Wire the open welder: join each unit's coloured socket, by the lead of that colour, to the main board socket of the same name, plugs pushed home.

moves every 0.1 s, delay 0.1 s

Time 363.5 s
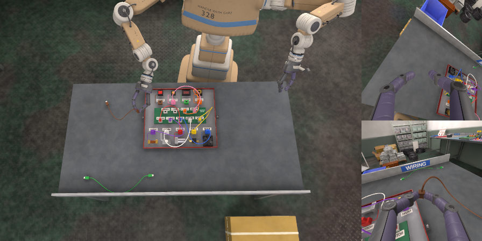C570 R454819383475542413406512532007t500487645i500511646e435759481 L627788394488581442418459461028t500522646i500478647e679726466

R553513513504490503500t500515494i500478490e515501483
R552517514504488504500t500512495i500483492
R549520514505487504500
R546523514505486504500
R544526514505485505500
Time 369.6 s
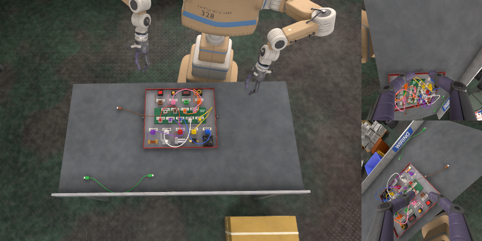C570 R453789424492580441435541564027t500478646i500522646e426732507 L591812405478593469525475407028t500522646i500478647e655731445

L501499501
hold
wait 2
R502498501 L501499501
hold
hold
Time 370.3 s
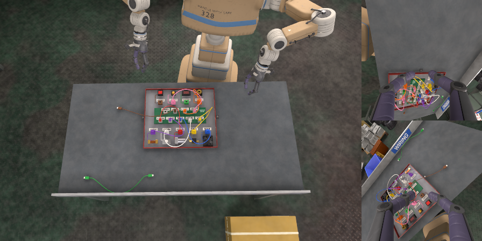C570 R453789425492581441435541564027t500478646i500522646e426732507 L591812405478592469526474407028t500522646i500478647e655731445

hold
B501499498
B505497491
B511493480
B517489469
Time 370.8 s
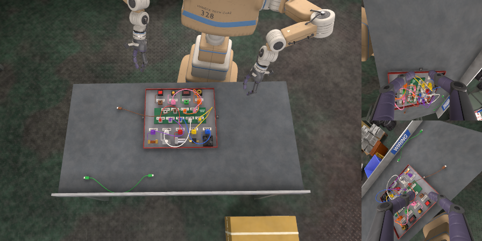C570 R449788426490580441437541566027t500478646i500522646e424732509 L586812403477592469523474406028t500522646i500478647e651731440

B522486460
B527482451
B532478441
B534476435
B538474429
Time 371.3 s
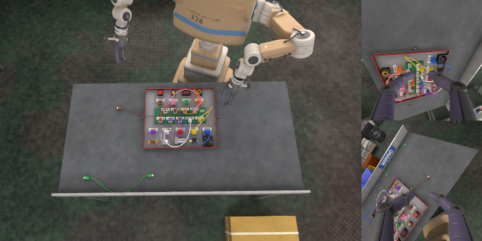C570 R419788436479581445451541577027t500478646i500522646e410732523 L548812387471592474504475403028t500522646i500478647e619731411

B540472425
B542470421
B543469419
B543470419
R501498501500501500500 B542470420
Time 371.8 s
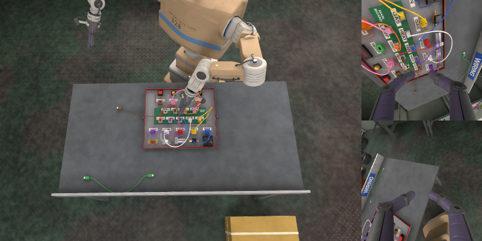C570 R379788463464580453476541588027t500478646i500522646e396732549 L488812379465592484476475406028t500522646i500478647e563731381

B540472425
L503498501 B539472427
B536475432
B531478442
B528481448
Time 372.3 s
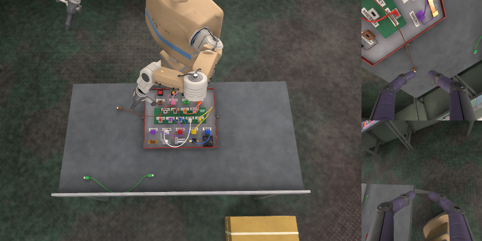C570 R351788496453581464500541591027t500478646i500522646e390731574 L435812386462592493453475416028t500522646i500478647e509731369

B523485458
B518489467
B512492478
B506496489
hold
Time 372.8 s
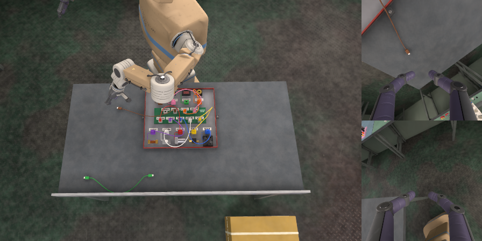C570 R342788511449581469510541591027t500478646i500522646e389731584 L414812393462592497444474421028t500522646i500478647e486731368

hold
hold
hold
hold
hold
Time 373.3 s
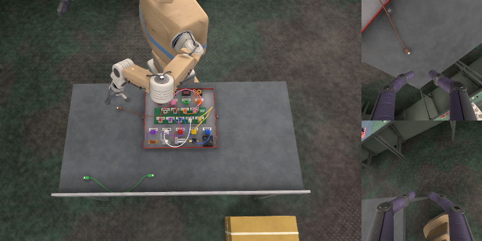C570 R342788511449581469510541591027t500478646i500522646e389731584 L414812393462592497444474421028t500522646i500478647e485731368

hold
L502510502503495500500
L502523504506490499500
L501533506508487498500
L502538508510485498500
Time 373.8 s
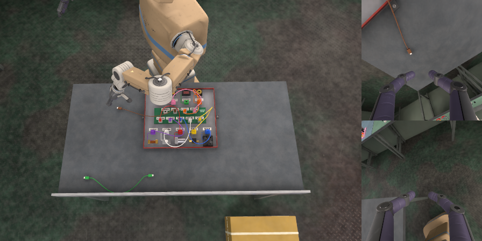C570 R342788511449581469510541591027t500478646i500522646e389731584 L414821394464593500454481413028t500522646i500478647e483737367

L503542509511483498500
L503541509510484499500
L503536508509486499500e492525499
L503529507507489499500
L502516504504494499500
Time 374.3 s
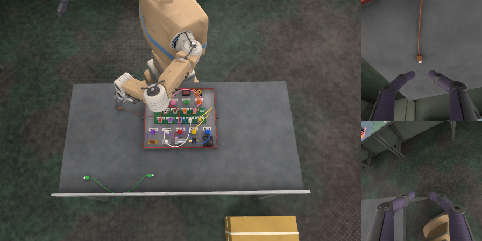C570 R342788511449581469510541591027t500478646i500522646e389731584 L415842399466594506479499402028t500522646i500478647e478751366

hold
hold
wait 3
L500499500
hold
hold
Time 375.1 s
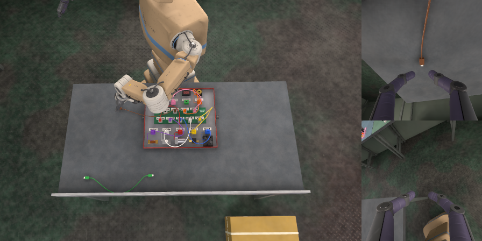C570 R342788511449581469510541591027t500478646i500522646e389731584 L415843399466594507480500402028t500522646i500478647e478752366

hold
L502510500502500507500
L502522499503501513500
L503525498502500510500
L503522498t500494500i500505500
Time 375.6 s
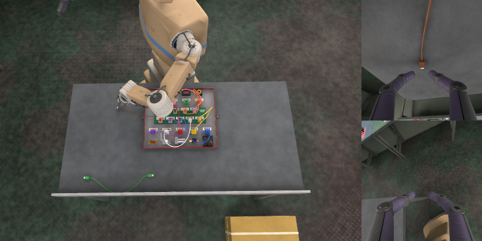C570 R342788511449581469510541591027t500478646i500522646e389731584 L415850399456589509480500402028t500522646i500478647e483760362

L502515500500500501500
L501509500t500494500i500505500
L501504501t500494500i500506500
Lt500494500i500505500
Lt500494500i500506500
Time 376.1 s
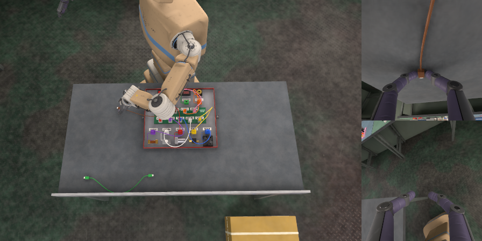C570 R342788511449581469510541591027t500478646i500522646e389731584 L415855399455589509480500402014t500516647i500485647e484763362

Lt500493499i500506500
Lt500493497i500507497
Lt500482492i500522489
Lt500473485i500534478
Lt500471483i500537475
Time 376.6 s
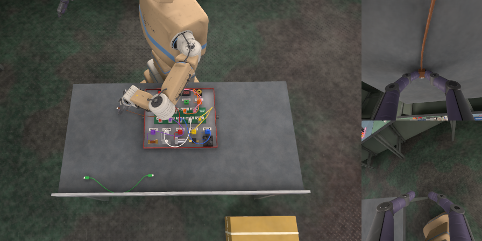C570 R342788511449581469510541591027t500478646i500522646e389731584 L415855399455589509480500402007t500513646i500489646e483763362

L502498501i500537476
L504487501502499499500t500472484
L505474500503497497500t500475487i500535479
L510468500506494494500t500481491i500527486e503475499
L515467501510491491500t500485494i500520491
L517470501512490489500t500482492i500524488
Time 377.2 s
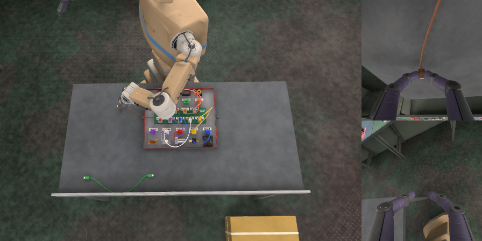C570 R342788511449581469510541591027t500478646i500522646e389731584 L418845399459591512486507401007t500512646i500488646e487755361

L517474501512489488500t500479490i500528485
L517476500511489488500t500477488i500532482
L517476501511489488500t500474486i500535478
L517476501511489488500t500472484i500538475
L518477501511489489500
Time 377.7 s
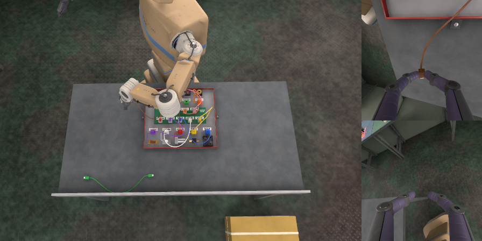C570 R342788511449581469510541591027t500478646i500522646e389731584 L427832400475593525510529405007t500512646i500488646e492748360

L518477502511489489500
L518478502511489488500
L517479502511489488500
L518481503511489488500
L518483503510489488500
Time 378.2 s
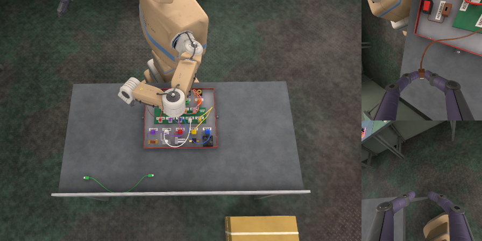C570 R342788511449581469510541591027t500478646i500522646e389731584 L437821401487591540536542417007t500512646i500488646e499745358

L517485503510490488500
L517489503510490488500t500475486i500535478
L517493503510490488500t500474486i500536477
L517498503510489488500t500475487i500535478e507503498
L517502503510489487500t500481491i500528485
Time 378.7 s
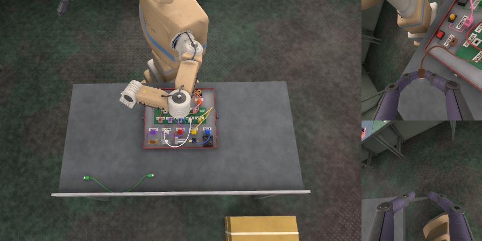C570 R342788511449581469510541591027t500478646i500522646e389731584 L445815403496584555561545435007t500512646i500488646e504746357

L516505504510490487500t500487495i500519491
L516507504510490487500
L516509504509490488500t500486494
L517510503509490488500
L517511503509490488500
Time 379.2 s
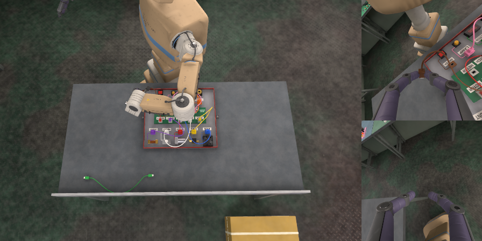C570 R342788511449581469510541591027t500478646i500522646e389731584 L454819405503572569581538456008t500513647i500488646e508752356

L518513503510489487500
L518515502509489487500
L518516501509489487500
L518518499509489488500
L518519498509489488500
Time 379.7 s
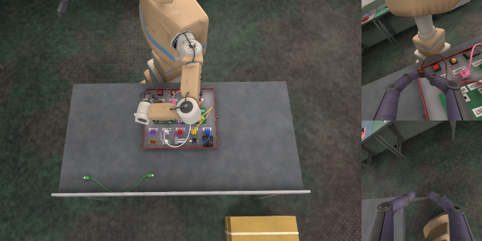C570 R342788511449581469510541591027t500478646i500522646e389731584 L463826406503558581595523480008t500513647i500488647e514761355

L519521497509489488500
L519521496509489488500
L516518496507491490500
L512513497505493493500
L506507499
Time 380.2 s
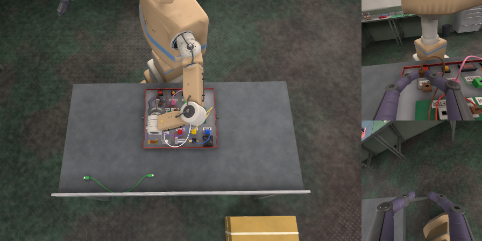C570 R342788511449581469510541591027t500478646i500522646e389731584 L472837404498545589600504501008t500513647i500488647e518768355

L503502501500499499500
hold
hold
L500498501500500500500
hold
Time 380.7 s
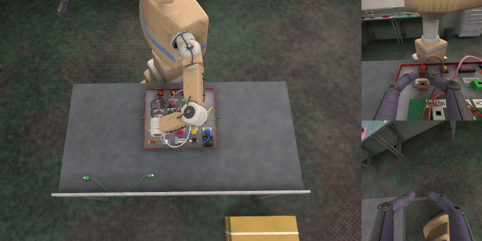C570 R342788511449581469510541591027t500478646i500522646e389731584 L473838404497544590600502503008t500513647i500488647e518768355

L500503498500502500500
L500512494499505500500
L500515495499505500500
L500511501
L501508504
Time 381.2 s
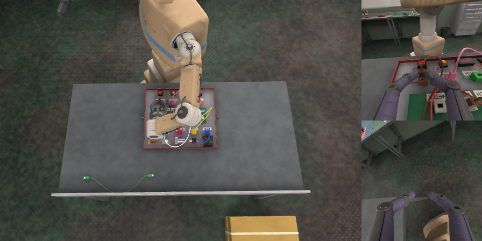C570 R342788511449581469510541591027t500478646i500522646e389731584 L472844402502544590600502497008t500513647i500488647e511770356

L501505504
L501504503
L500503503
L500503503
L501504502
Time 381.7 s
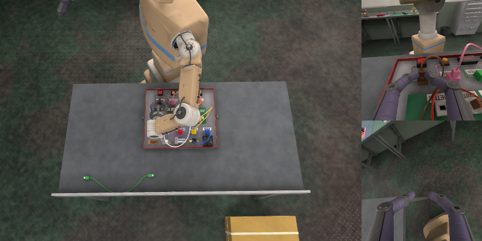C570 R342788511449581469510541591027t500478646i500522646e389731584 L472846404502544590600502497008t500513647i500488646e510772356

L501506501t500483492i500523488
L501507501t500480491i500526486
L500508502t500478489i500529484
L500509502t500475486i500532481
L501507502t500472484i500535478
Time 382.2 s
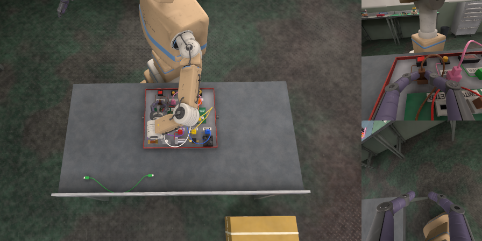C570 R342788511449581469510541591027t500478646i500522646e389731584 L473848404502544590600502497007t500513646i500489646e509773356

Lt500471484i500536477
Lt500472484
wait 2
L500502501t500485493i500520490
L500499500t500500501i500501500
L501499500t500502500i500498500
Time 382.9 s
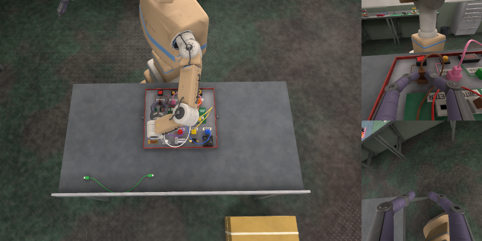C570 R342788511449581469510541591027t500478646i500522646e389731584 L473848404502544590600501497008t500514646i500488646e509773356

L501498500t500504500i500496500
L501498501t500508499i500492500
L501496500t500508499i500491500
L501487494498500501500t500505500i500494501
L501475486496500501500t500501500e505479496
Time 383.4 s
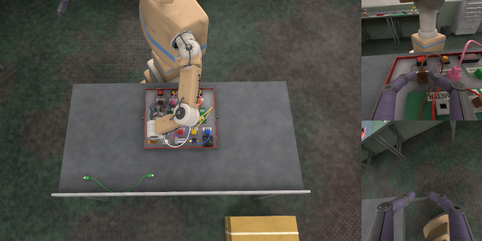C570 R342788511449581469510541591027t500478646i500522646e389731584 L473846402501545589600502497027t500523646i500479646e510771356

R501499501 L500463479491500500500
L500455476486501500500
L500451479482501500500
L500450484482500500500
L501457490485500500500e512476504
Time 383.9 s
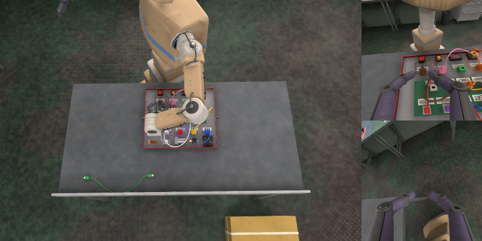C570 R342788511449581469510541591027t500478646i500522646e389731584 L472824391501567575600502497027t500522646i500479647e521755355

L501466494488501500500e506478503
L500481498493501499500e500487501
L500493500e495493501
Le495499500
hold
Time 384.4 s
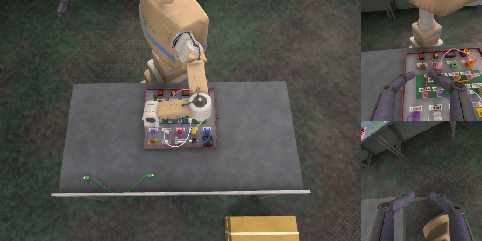C570 R342788511449581469510541591027t500478646i500522646e389731584 L472815389501575566600501496027t500522646i500479647e523749356

hold
L501499501
B505500496
B514500491
B524501485
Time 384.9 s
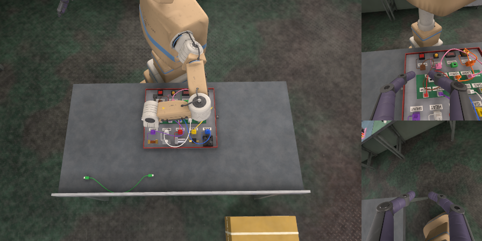C570 R341788512449580470511541591027t500478646i500522646e388731584 L470815388502575567600502495027t500522646i500479647e519750354

B531501480
B537501475
B541501473
B542501472
B539501474
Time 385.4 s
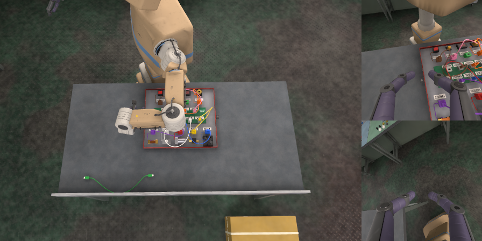C570 R325788514446581475519541589027t500478646i500522646e379731583 L442816380508574566599501486027t500522646i500479647e490750342

B535501477
B529501481
B520500487
B510500493
hold
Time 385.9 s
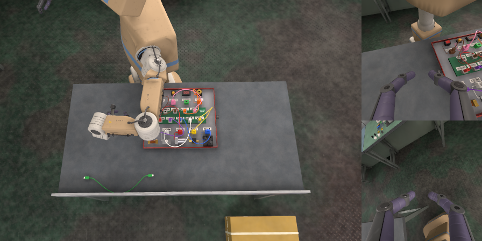C570 R315789518445581478524541588027t500478646i500522646e374731583 L424816376513574566598501480027t500522646i500479647e470750336

hold
hold
hold
hold
hold
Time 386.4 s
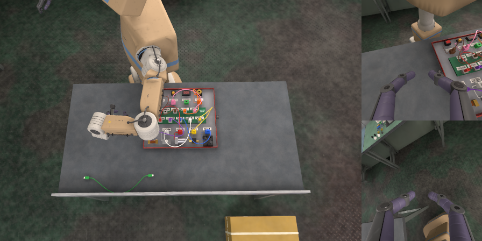C570 R316788518445581478524541588027t500478646i500522646e374731582 L425816376512574566598501480027t500522646i500479647e469750336

hold
hold
hold
L498505493498502504500
L495512484496504508500e497497501
